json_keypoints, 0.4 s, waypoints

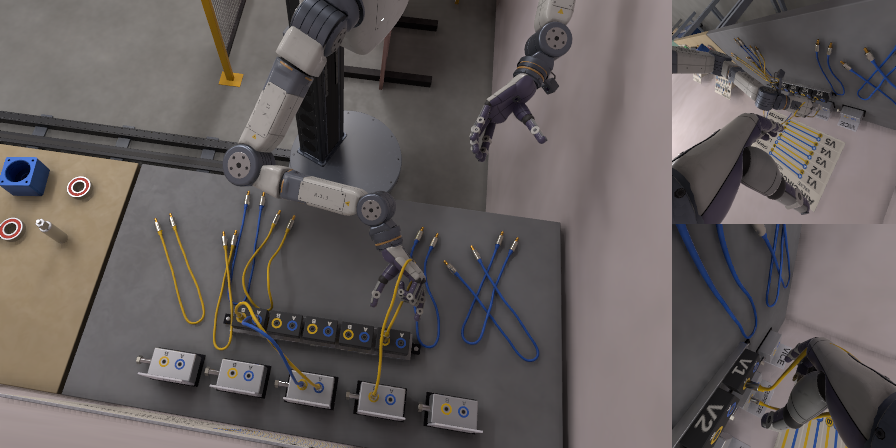R 512 -603 113, 22 -88 -43, 96 27 -6, 57, tips 15 -3 124, 15 95 125, 6 44 74, -10 40 66, -21 39 59. L 542 -259 327, 55 -84 1, 71 47 53, 96, tips 15 12 123, 21 -106 124, 4 -106 125, -13 -107 122, -28 -104 102. Base. Camera 547 -877 1184, -22 32 -92, 84 55 -1
{"right": {"points": [485.0, -498.3, 164.4, 474.9, -614.0, 115.3, 548.9, -592.8, 110.9], "thumb": [15.3, -2.6, 124.0], "index": [15.3, 95.1, 125.2], "middle": [6.5, 44.0, 74.1], "ring": [-10.2, 40.2, 66.1], "little": [-21.5, 38.5, 59.4]}, "left": {"points": [476.0, -158.4, 325.5, 582.8, -231.4, 357.7, 500.8, -286.1, 296.6], "thumb": [15.0, 12.0, 123.1], "index": [21.1, -105.7, 124.2], "middle": [4.0, -106.2, 125.3], "ring": [-12.6, -106.9, 121.6], "little": [-28.2, -104.4, 102.2]}, "base": [0.0, 0.0, 0.000]}

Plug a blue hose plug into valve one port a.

{"right": {"points": [483.3, -471.2, 207.3, 498.1, -571.2, 138.3, 543.1, -552.5, 137.9], "thumb": [15.8, 16.6, 106.9], "index": [16.3, 73.7, 107.4], "ring": [-10.2, 40.2, 65.7], "little": [-20.8, 39.5, 59.3]}, "left": {"points": [476.5, -162.9, 322.6, 583.3, -235.6, 355.5, 501.4, -290.8, 294.7]}, "base": [-0.3, -0.2, 0.000]}
